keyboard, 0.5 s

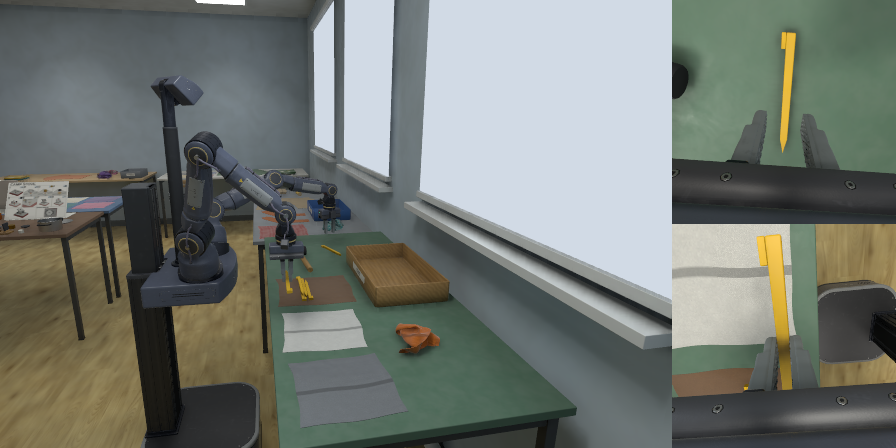R -164 516 1280, 0 100 0, -99 0 -16, 11. L -35 576 2092, 0 100 0, 86 0 50, 33. Base. Camera 688, 0 25 97, 100 0 0

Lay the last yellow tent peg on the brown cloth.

R> x11 L> d7 f54 s5 q1 x5
